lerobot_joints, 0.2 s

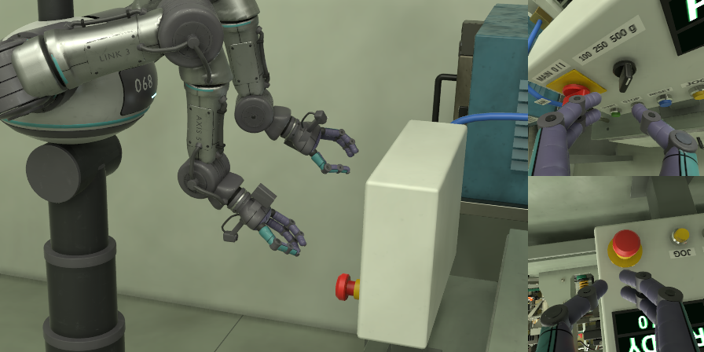R joints 114 -24 23 112 33 60 -99, 364 -13 948, 80 7 -59, -4 100 6, 9, tips 0 -12 95, 8 8 96, -8 8 96. L joints 132 -23 4 126 38 51 53, 393 172 1031, 81 32 -48, -6 -78 -62, 24, tips 0 18 96, 8 -17 97, -8 -17 97. Torso joints 418. Camera 685 -1153 1445, -29 90 -31, 95 31 2
{"right_j1.pos": 113.9, "right_j2.pos": -23.5, "right_j3.pos": 23.5, "right_j4.pos": 112.2, "right_j5.pos": 32.8, "right_j6.pos": 59.8, "right_j7.pos": -98.5, "right_grip.pos": 11, "right_thumb_x.pos": 0.0, "right_thumb_y.pos": -12.2, "right_thumb_z.pos": 95.2, "right_index_x.pos": 7.6, "right_index_y.pos": 8.1, "right_index_z.pos": 96.1, "right_middle_x.pos": -7.6, "right_middle_y.pos": 8.1, "right_middle_z.pos": 96.1, "left_j1.pos": 132.3, "left_j2.pos": -23.5, "left_j3.pos": 4.3, "left_j4.pos": 125.6, "left_j5.pos": 37.8, "left_j6.pos": 50.6, "left_j7.pos": 53.2, "left_grip.pos": 28, "left_thumb_x.pos": 0.0, "left_thumb_y.pos": 18.2, "left_thumb_z.pos": 96.1, "left_index_x.pos": 7.6, "left_index_y.pos": -16.8, "left_index_z.pos": 97.0, "left_middle_x.pos": -7.6, "left_middle_y.pos": -16.8, "left_middle_z.pos": 97.0, "t1.pos": 418.4}

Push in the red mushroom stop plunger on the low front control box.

{"right_j1.pos": 102.0, "right_j2.pos": -23.7, "right_j3.pos": 25.2, "right_j4.pos": 102.1, "right_j5.pos": 35.7, "right_j6.pos": 69.8, "right_j7.pos": -108.0, "right_grip.pos": 6, "right_thumb_x.pos": 0.0, "right_thumb_y.pos": -11.2, "right_thumb_z.pos": 96.2, "right_index_x.pos": 7.6, "right_index_y.pos": 10.1, "right_index_z.pos": 97.1, "right_middle_x.pos": -7.6, "right_middle_y.pos": 10.1, "right_middle_z.pos": 97.1, "left_j1.pos": 125.2, "left_j2.pos": -23.7, "left_j3.pos": 5.9, "left_j4.pos": 123.1, "left_j5.pos": 41.7, "left_j6.pos": 62.7, "left_j7.pos": 49.1, "left_grip.pos": 29, "left_thumb_x.pos": 0.0, "left_thumb_y.pos": 18.2, "left_thumb_z.pos": 96.5, "left_index_x.pos": 7.6, "left_index_y.pos": -17.3, "left_index_z.pos": 97.1, "left_middle_x.pos": -7.6, "left_middle_y.pos": -17.3, "left_middle_z.pos": 97.1, "t1.pos": 417.8}
